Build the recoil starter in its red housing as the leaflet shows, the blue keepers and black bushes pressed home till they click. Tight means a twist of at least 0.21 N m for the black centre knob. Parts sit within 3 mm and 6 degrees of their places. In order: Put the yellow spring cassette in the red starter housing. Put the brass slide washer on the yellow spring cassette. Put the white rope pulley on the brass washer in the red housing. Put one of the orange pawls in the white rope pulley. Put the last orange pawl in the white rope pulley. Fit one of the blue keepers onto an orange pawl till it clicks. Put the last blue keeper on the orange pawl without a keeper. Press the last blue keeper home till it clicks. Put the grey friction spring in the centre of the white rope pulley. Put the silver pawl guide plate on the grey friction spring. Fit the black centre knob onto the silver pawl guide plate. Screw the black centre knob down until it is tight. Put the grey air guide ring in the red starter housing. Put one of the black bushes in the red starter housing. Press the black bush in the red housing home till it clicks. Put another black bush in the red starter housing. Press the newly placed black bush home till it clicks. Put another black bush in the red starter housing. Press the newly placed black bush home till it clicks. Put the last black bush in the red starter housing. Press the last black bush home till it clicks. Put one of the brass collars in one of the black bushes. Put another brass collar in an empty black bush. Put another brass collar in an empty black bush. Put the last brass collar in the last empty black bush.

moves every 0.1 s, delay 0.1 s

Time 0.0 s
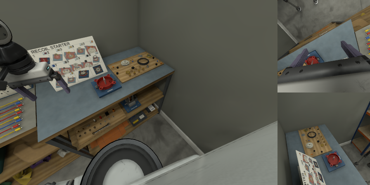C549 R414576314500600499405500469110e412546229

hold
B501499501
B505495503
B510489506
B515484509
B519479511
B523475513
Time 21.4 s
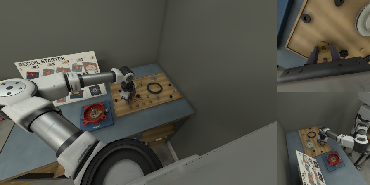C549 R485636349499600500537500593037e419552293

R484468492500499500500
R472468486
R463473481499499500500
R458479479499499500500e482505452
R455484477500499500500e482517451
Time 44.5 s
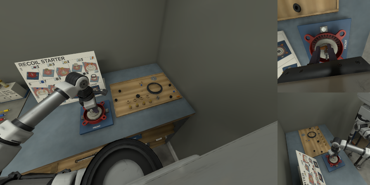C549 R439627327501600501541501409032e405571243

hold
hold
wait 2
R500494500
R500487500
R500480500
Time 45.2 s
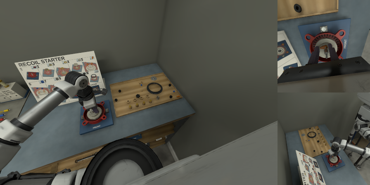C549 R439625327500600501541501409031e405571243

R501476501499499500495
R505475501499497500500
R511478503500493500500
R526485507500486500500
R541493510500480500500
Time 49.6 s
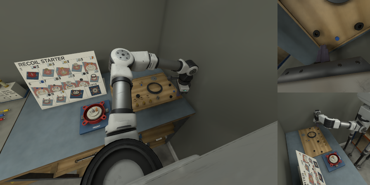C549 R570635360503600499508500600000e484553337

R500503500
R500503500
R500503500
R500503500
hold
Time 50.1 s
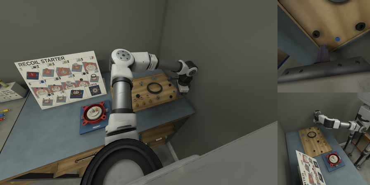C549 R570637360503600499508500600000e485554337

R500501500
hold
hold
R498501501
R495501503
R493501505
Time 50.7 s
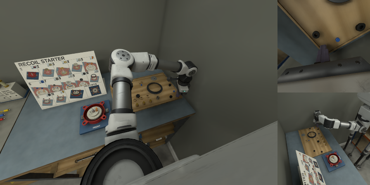C549 R570637360503600499508500600000e484554337

R492501505
R492501505
R491501506
R490501506
R490501506
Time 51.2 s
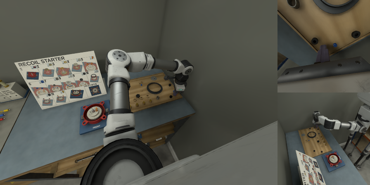C549 R566637363503600499508500600000e481554336

R490501506
R490501507
R491501507
R492501506
R492501505
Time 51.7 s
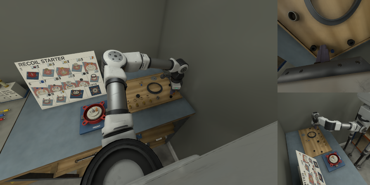C549 R560637367504600499508501600000e477554336

R492501505
R493501504
R495500504
R497499502
hold
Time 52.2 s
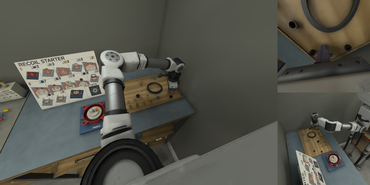C549 R557637369503600499508501600000e475555335

R500497500
R500494500500500500534
R500491500
R500489500
R500493500
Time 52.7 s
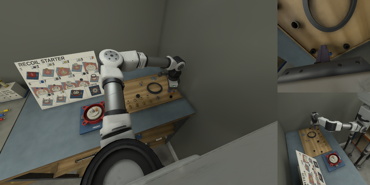C549 R557634369503600499508501600000e474553335

hold
R500500500
hold
hold
hold
R504501499500500500466
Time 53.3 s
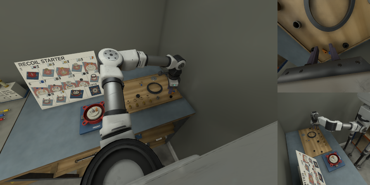C549 R557633369503600499508501600034e474552334

R508503498
R509504498
R508503499501500501500
R508503499501500502500
R508503498
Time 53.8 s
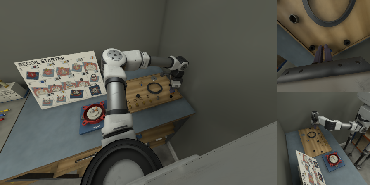C549 R560634368502600500508500600000e477553335

R508504498500500501500
R507504499500500501500
R506503499500500502500
R503503500
R501503500
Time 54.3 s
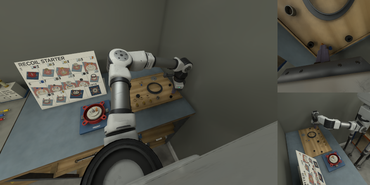C549 R564636367499600500508500600000e483554337

R500503500
hold
hold
R497501500
R495501500
R493502500
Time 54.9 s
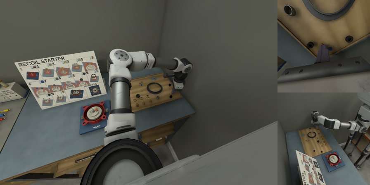C549 R564637367499600500508500600000e483554337

R492502500
R490502501
R490502501
R491502500
R491502500
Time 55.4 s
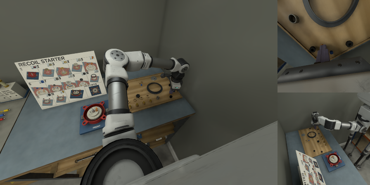C549 R559637368500600500508500600000e479554336

R492502501
R494502501
hold
R498501500
R499499500
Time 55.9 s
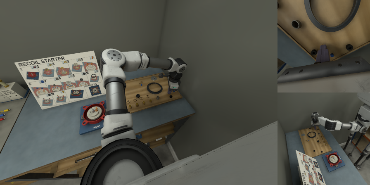C549 R557637368500600500508500600000e476553335

R500495500500500500534
R500491500
R500489500
R500492500
hold
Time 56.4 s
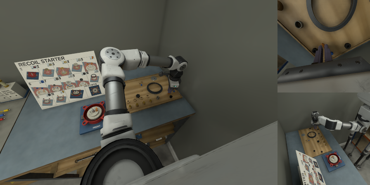C549 R556633368500600500508500600015e476551335

hold
hold
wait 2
R501501500500509501500
R501500500500518501505
R501500500500522500500
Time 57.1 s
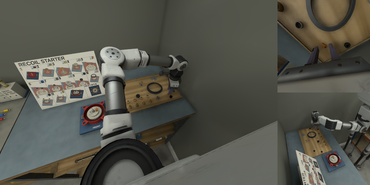C549 R556633368499600500514500599034e476551335

R500500501500526500500
R501501501500534500500
R501500500500541500500
R501500500501540500500
R501501500501534500500
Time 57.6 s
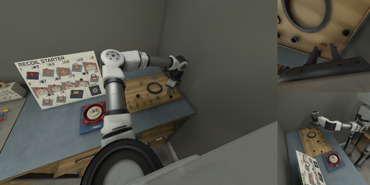C549 R557633368499600500566501575039e476554335

R500501500500520500500
R500500500500507500500
hold
hold
hold
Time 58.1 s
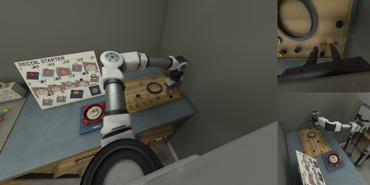C549 R557633368500600501587500550039e475555335

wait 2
R500506500
R500512500
R500513500
R500510501
R500506500
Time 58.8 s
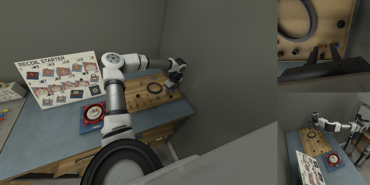C549 R557637368500600501586500550039e475557336

hold
hold
R500500500500500500473
hold
hold
hold
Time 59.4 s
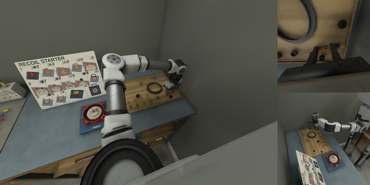C549 R557639368500600501586500550037e475558336

hold
hold
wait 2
R500494500
R499487500
R497480499500499500500
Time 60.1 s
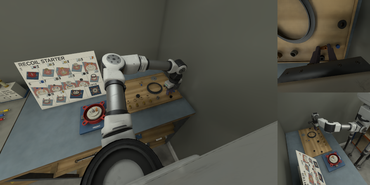C549 R557638368500600501586500550024e475558336

R492476497500497500500
R478476492500494500500
R464481486499491500500
R455485483499489500500
R451489482499487501500e456488476
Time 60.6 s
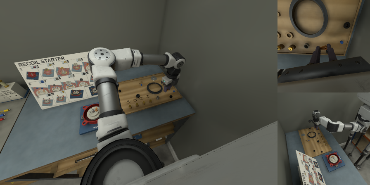C549 R548626364500600501582500558024e466550331

R451492481499485501500e456493474
R450494481499484500500e453504472
R450493481500483500500e455504469
R450493481500482500500e459497464
R450493481499481500500
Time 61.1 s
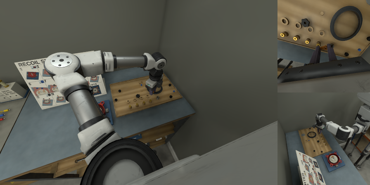C549 R521621354500600501562500578024e441547316

R450494481499481500500e463502459
R450493482499480501500e464510459
R450494482499480501500e467506455
R450494481500480500500e473498450
R451493481500480500500e477496448
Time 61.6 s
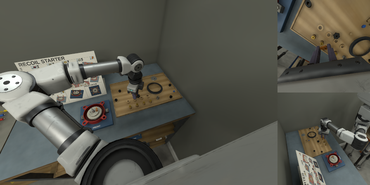C549 R494618344499600500530500595024e421548293

R451493481499481500500
R450493482499481500500
R450493481500482501500
R451493481500483501500
R451493481499484500500
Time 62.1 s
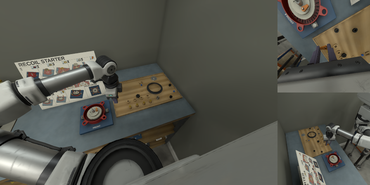C549 R467614334499600500494500600024e411546264

R450493482499485500500e497504455
R451495482500486501500e500504458
R454499483500488501500
R461505485500491500500
R470512489500493500500
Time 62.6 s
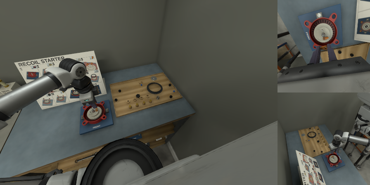C549 R440611324499600500467500594024e410547240

R483518494
R494521498500498501500
R499518499
R501511500500500500500
R501505500
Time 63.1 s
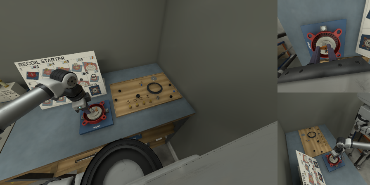C549 R432620321499600499460500592024e410551234

hold
R500500500
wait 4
R500502500
R500503500500499500500
R500504500
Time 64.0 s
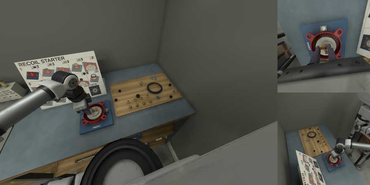C549 R432621321499600499460500592024e409552234

R500505500500499500500
R500507501
R500509501
R499509500
R500507500
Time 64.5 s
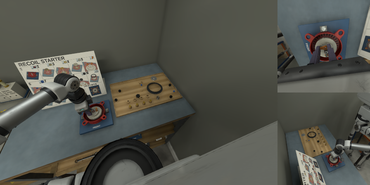C549 R432625321499600499459500591024e409553235

R500503500
hold
hold
R500501500500500500510
R500501500500500500507
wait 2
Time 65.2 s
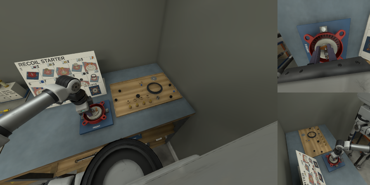C549 R432626321499600500459500591024e409554235

hold
R500500500
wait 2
R500493500
R500486500
R500479500
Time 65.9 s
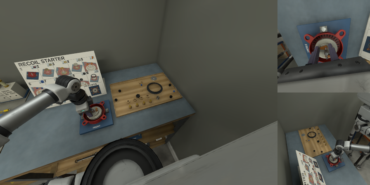C549 R432625321499600499459500591031e409554235

R501476501500500500496
R504475503500502500500
R509478508500505500500e500494509
R521487520500509500500
R532496530500513500500
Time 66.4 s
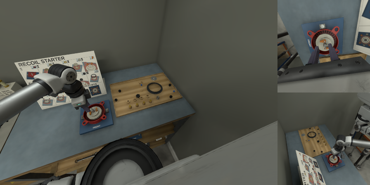C549 R434613323499600500462500593031e410548236

R538504536500517500500
R540508537500520500500
R541510537500523500500
R540510536500524500500
R540511536500525500500
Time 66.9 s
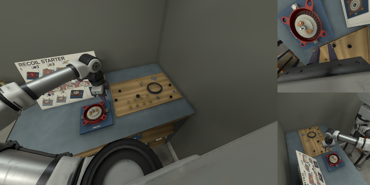C549 R454615341499600499495501600027e410549263

R540511537501526500500e513513553
R541510537501527500500e516515552
R540510537501527500500
R540510537500526500500
R540511537500525500500
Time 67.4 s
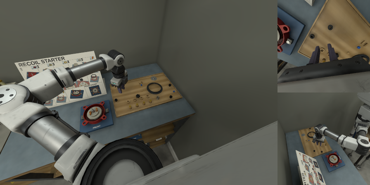C549 R476621361499600500543501590027e418555292

R540511537501524500500
R539511536501522500500
R537512534501519500500
R533513531501516499500
R526513525501512499500
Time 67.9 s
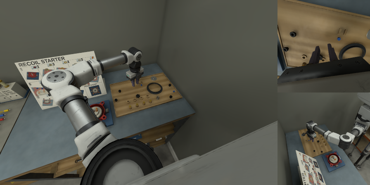C549 R497627381499600500577501563027e436561316

R519513518501508500500
R510511511501505500500
R504509505
R501505501
R500502500500500500500
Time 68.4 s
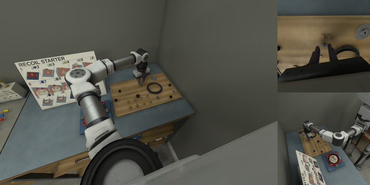C549 R507634389499600500586500551027e445566324

hold
hold
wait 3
R501502501
R501505501
R501508500
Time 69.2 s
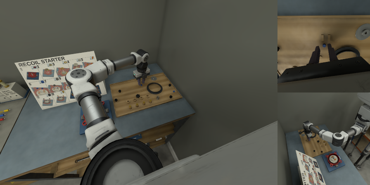C549 R507635389499600500586500551027e445566324

R501508500
R500507500
R500506500
R500504500
hold
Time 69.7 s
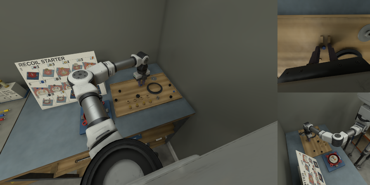C549 R507639389499600500586500551027e445568324

hold
R500500500500500500473
hold
hold
hold
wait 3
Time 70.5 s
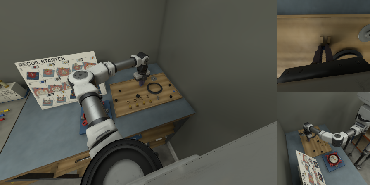C549 R507639389499600500586500551012e445568325

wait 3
R500493500
R499486499
R494479493500497500500
R486476487500493500500
R476476477500488500500
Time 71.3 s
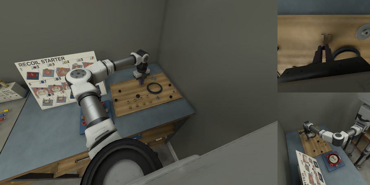C549 R506634388499600500585500553011e444565323

R467480468500483500500e467487469
R462484465500480500500e464490463
R461487464499478499500
R461489463499476499500
R461489462499474500500
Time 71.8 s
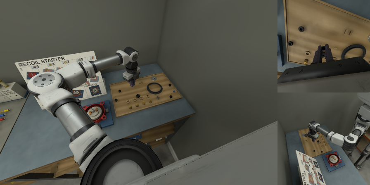C549 R489623372499600501564499577011e427558306

R461489463499473500500
R461489463499473500500
R461489463499473500500
R461489463499474500500
R461489463499475500500
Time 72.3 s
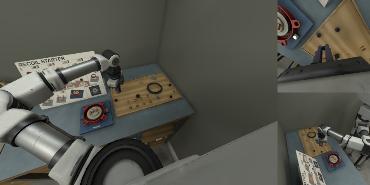C549 R467617352499600501519500598011e414551280

R461489463499476500500e491494446
R462491464500479500500
R463495465500482500500
R468501470499485500500
R475508477499489500500
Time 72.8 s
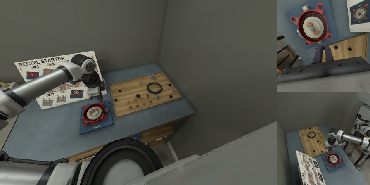C549 R447612332499600500477499597011e409548250

R486516487499494500500
R495520495500498500500
R499518499
R499512500
hold
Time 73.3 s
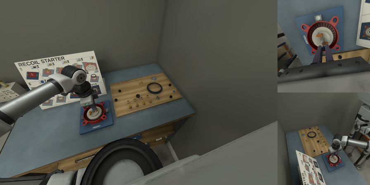C549 R440619325500600500466500594011e409551241

R500501500
hold
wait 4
R500502500
R499504500
R499505500
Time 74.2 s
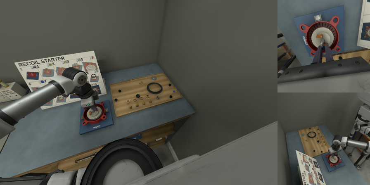C549 R439621325499600500466500594011e409551242

R500505500
R500505500
R500505500
hold
hold
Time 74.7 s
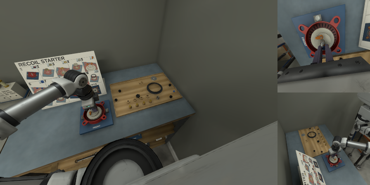C549 R439624325500600500466500594011e408553242

hold
R500504500
R500507500
R500509500
R500511500
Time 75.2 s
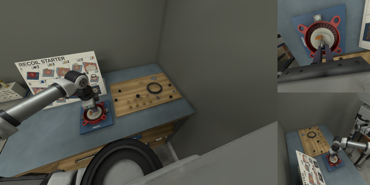C549 R439624326499600500467500594011e408553242

R499511500
hold
hold
R499508500
R499503500
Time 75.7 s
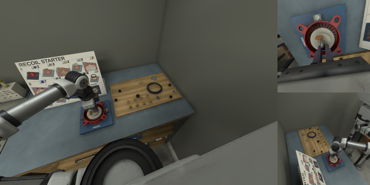C549 R439625326499600500467500594011e408553242

R499497500
R499495500
R500494500
hold
R500499500
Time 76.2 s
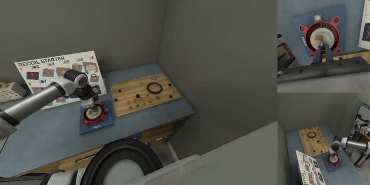C549 R439623325500600500466500594011e408552242

hold
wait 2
R500503499500502500500
R500506499500505500500
R500505500
R500502500500501501510
